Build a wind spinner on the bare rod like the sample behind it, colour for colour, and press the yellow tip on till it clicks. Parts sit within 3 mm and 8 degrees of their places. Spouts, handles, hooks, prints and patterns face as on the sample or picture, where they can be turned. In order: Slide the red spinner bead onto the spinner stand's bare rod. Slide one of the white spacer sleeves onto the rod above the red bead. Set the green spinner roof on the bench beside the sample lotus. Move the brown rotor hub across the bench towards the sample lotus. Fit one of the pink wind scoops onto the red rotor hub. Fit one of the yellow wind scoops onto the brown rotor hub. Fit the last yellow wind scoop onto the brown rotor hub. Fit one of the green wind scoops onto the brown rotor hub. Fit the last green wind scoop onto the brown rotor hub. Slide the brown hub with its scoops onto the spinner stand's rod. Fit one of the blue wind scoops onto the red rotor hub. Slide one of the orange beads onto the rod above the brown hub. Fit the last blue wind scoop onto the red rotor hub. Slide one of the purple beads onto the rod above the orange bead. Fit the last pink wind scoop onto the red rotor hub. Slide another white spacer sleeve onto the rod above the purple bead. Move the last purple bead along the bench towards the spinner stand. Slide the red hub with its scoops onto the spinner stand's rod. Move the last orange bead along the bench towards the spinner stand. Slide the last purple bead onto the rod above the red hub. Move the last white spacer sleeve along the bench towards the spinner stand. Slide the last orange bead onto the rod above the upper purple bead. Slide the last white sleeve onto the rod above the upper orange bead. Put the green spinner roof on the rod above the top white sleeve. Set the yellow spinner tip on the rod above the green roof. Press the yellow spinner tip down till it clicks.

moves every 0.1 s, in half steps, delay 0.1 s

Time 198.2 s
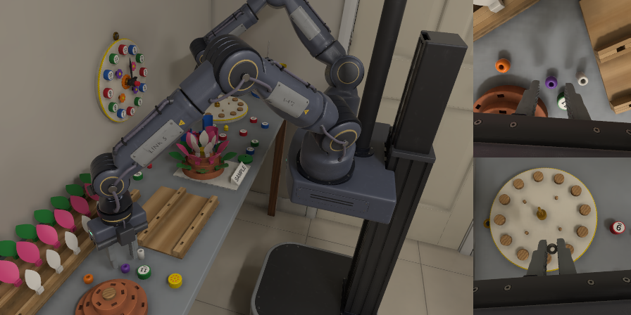C532 R486638601518584551594500467014e539539576 L443661396500600500576500565036e500554419

R559452573
R559452573
R559452573
R560454571
R560452574
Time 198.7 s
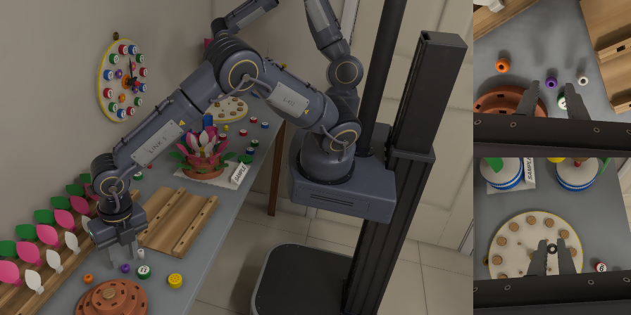C532 R502625621518584551594500467014e557530583 L443661396500600500576500565036e500554419

R560452574
R560450574
R557452572
R560452574
R559452573
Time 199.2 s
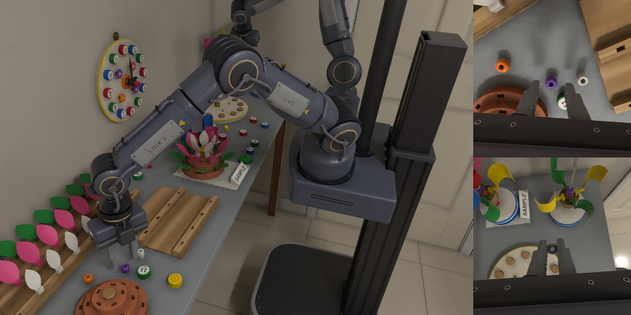C532 R518612641518584551594500467014e573525585 L443661396500600500576500565036e500554419

R559452573
R559452573
R560454571
R554458564
R543470552
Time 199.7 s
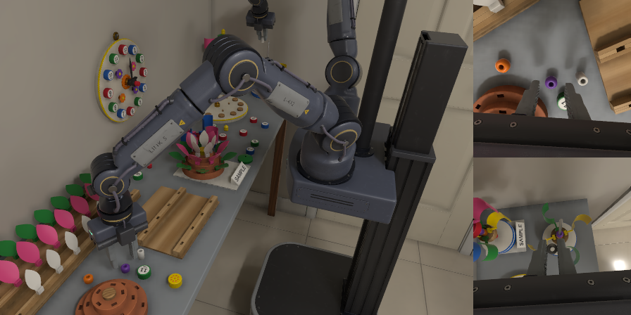C532 R534599661518584551594500467014e583523586 L443661396500600500576500565036e500554419

R527488533 L502498501
R516506516
R506510505
hold
hold
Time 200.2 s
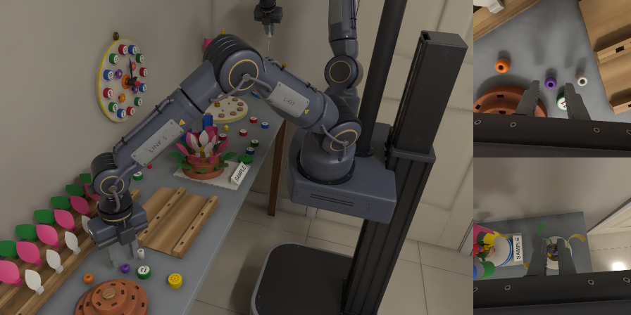C532 R539598667518584551594500467014e583524587 L443661396500600500576500565036e500554419

hold
hold
hold
R501500498
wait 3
R503506500
R503514500
R503518500
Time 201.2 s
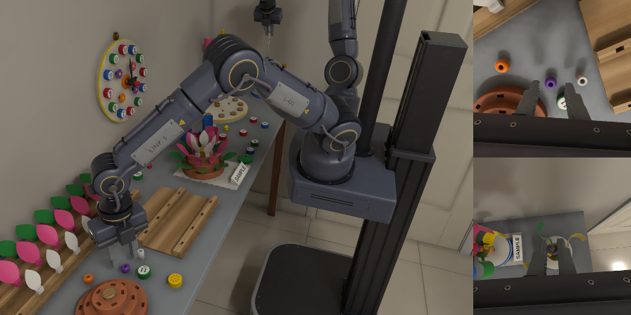C532 R539599667518584551594500467014e583524587 L443661396500600500576500565036e500554419

R503518500
R503520500
R501526498502500501500
R501542498
R503558500
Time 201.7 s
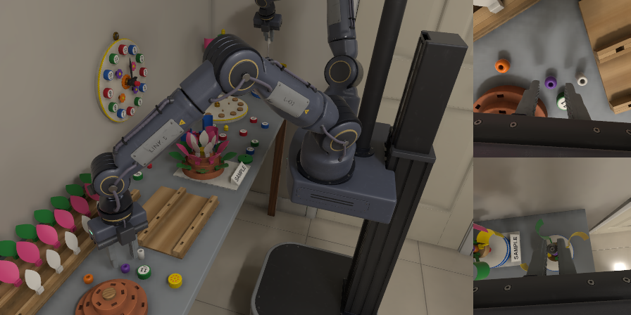C532 R539607667518584552594500467014e581525588 L443661396500600500576500565036e500554419

R502570501e476518522
R502576501
R503572500500500500500
R501560498
R501546498
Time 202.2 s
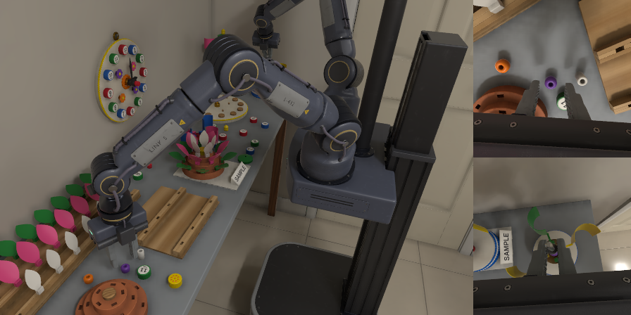C532 R539626667518584552594500467014e573530594 L443661396500600500576500565036e500554419

R503530500
R503520500
R503516500500500500510
R503508500500500500506
hold
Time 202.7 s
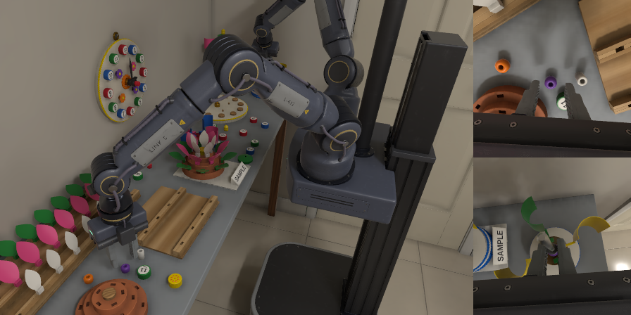C532 R539632667518584552594500467016e570531595 L443661396500600500576500565036e500554419

R501498498
hold
hold
hold
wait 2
L501506498
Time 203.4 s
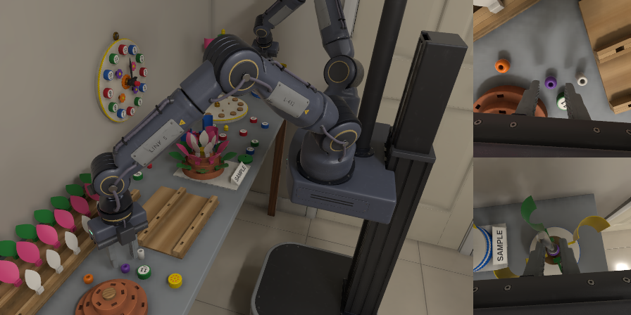C532 R539632667518584552594500467020e570531595 L443661396500600500576500565036e500554419

L503514497
L503522497
L501524498
L503520500
L503514500
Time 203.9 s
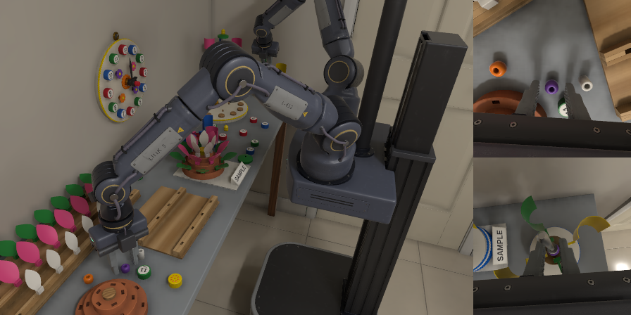C532 R539632667518584552594500467020e570531595 L443667396500600500576500565036e499557418

hold
L501500498
L501500498500500500464
hold
L502498501
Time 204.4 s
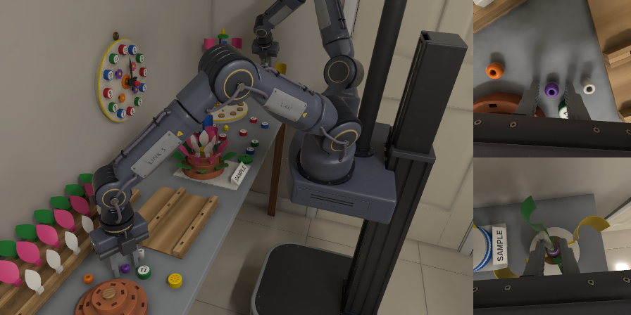C532 R539632667518584552594500467020e570531595 L443668396500600500576500565036e498558418

hold
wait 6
L501500498
hold
hold
R503488500 L503488500
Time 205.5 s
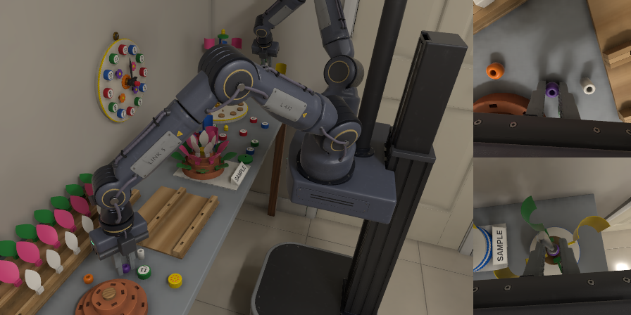C532 R539632667518584552594500467020e570531595 L443668396500600500576500565018e498558418

R501472496 L503474500
R492454478 L503450500
R488440461 L503430500
R492418469 L503410505
R497400485 L508400515
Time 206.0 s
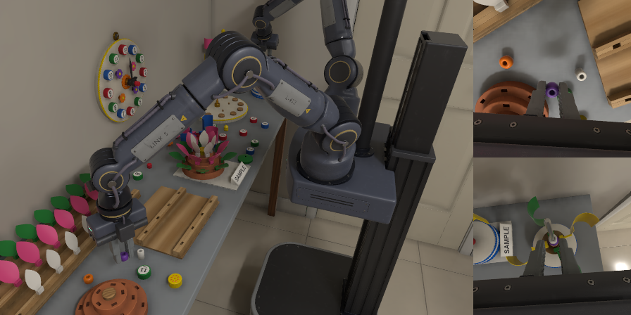C532 R536618661518583552594500467020e577526589 L443653396500600500576500565018e504549420

R501390496 L517400530
R503392500 L524410546
R502390501 L531426563
R500388500 L541442579
R498392499497500500500 L546464586
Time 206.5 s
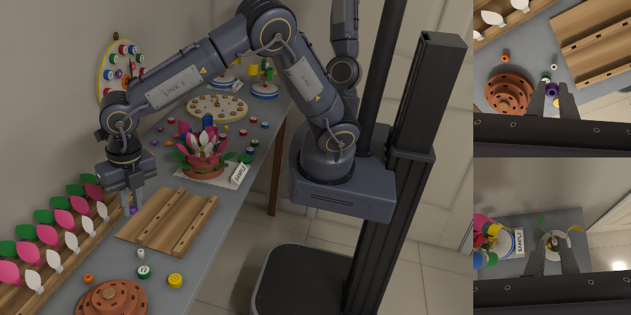C532 R536588660518584552594500467020e587522584 L450631410500600500576500565018e517534426

R491390495493500502500 L548478592
R475400487486500504500 L548492595
R458414478478500508500 L549498597
R445442472471500510500 L548500595
R438470468467500511500 L549498594
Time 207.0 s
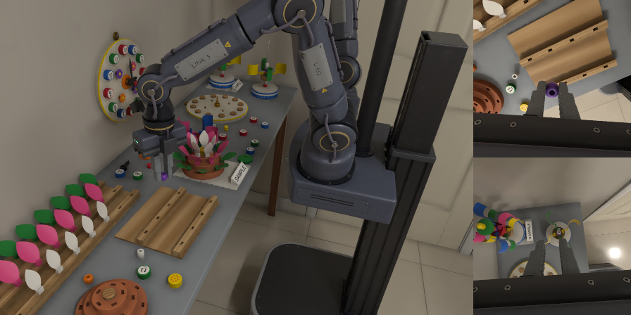C532 R527563655513592537594500467020e580524586 L463628436500600500576500565018e528525432

R436496467466500513500 L548498592
R437514466466500513500 L549498594
R439542467467500511500 L551498595
R446568471471500510500 L549500594
R463590479478502508500 L549500594
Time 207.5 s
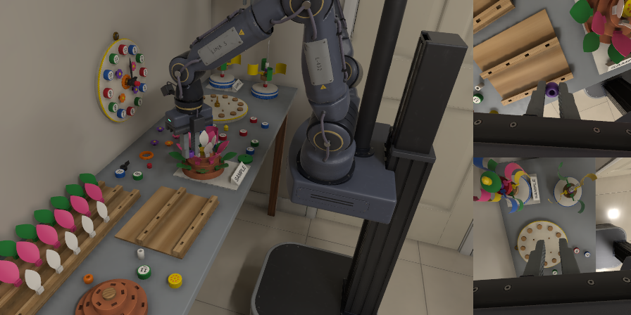C532 R510571647503600507594500467020e566532593 L477628463500600500576500565018e533522435

R478600486488500505500 L549498594
R491596492495500503500e512504513 L549498594
R498582496 L549500594
R501556498 L549500594
R501532498 L548498592
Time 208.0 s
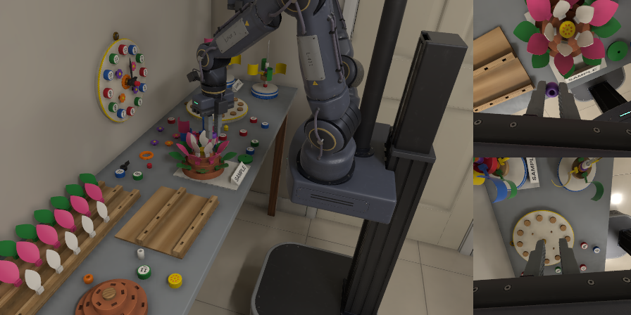C532 R507594645500600500594500467020e568533596 L490628489500600499576501565018e532521443

R501514498 L549498594
L548500592
L548500592
R503498497 L549498594e496502567
L549498594
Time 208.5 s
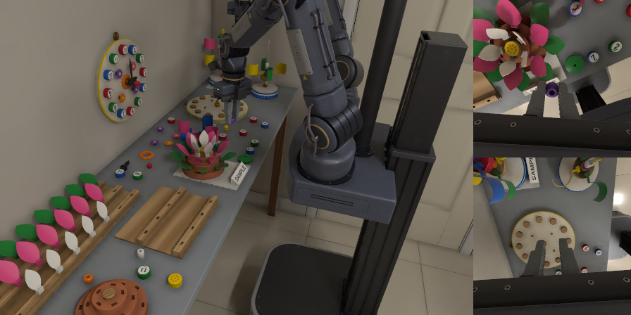C532 R507596645500600500594500467020e568533596 L503628515500600499576500565018e529522459

L549498594
L548500592
L546504591
L546514591
L546526586
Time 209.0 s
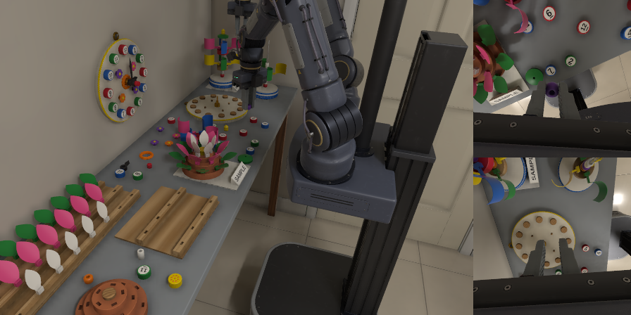C532 R507597645500600500594500467020e568533596 L516629541500600499576501565018e530525479

L542544580
L536562567
L527580549
L519592534
L511590517
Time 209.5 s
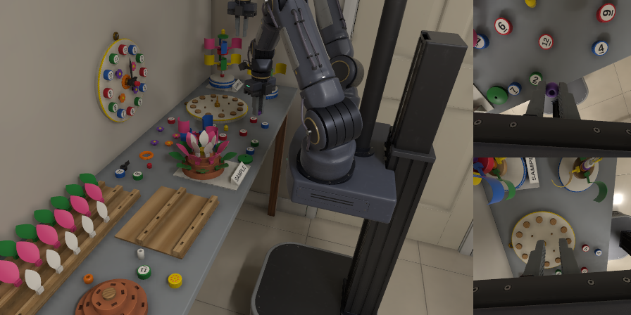C532 R507596645500600500594500467020e568533596 L525649559500600499576500565018e530537501

L503574505
L501552498
L500530497
L500514497
hold
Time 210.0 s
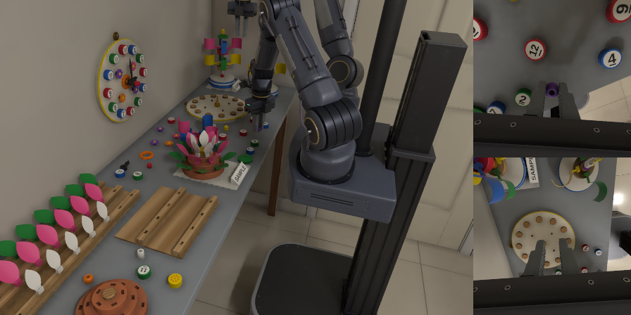C532 R507596645500600500594500467020e568533596 L525662560500600500576500565018e529544508

L501498498
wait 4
R501496496 L501498496
hold
hold
hold
L501506498
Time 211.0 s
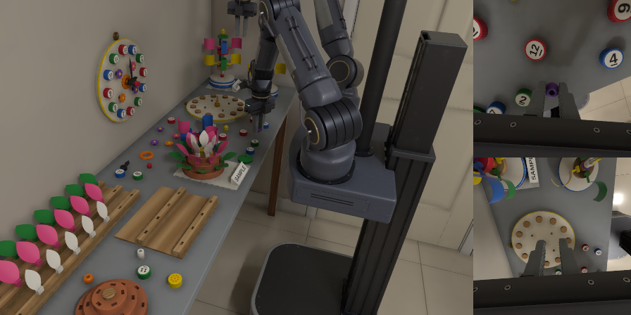C532 R507596645500600500594500467020e568532596 L525662560500600500576500565018e529543508

L501514498
L500522497
L500524497
L501518498
L501512498
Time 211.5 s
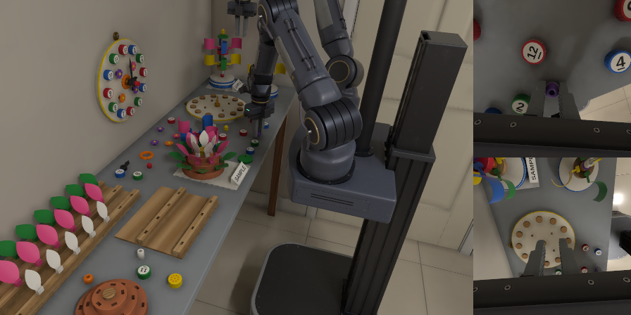C532 R507596645500600500594500467020e568532596 L525667560500600500576500565018e529547511

hold
hold
hold
L501498498500500500510
hold
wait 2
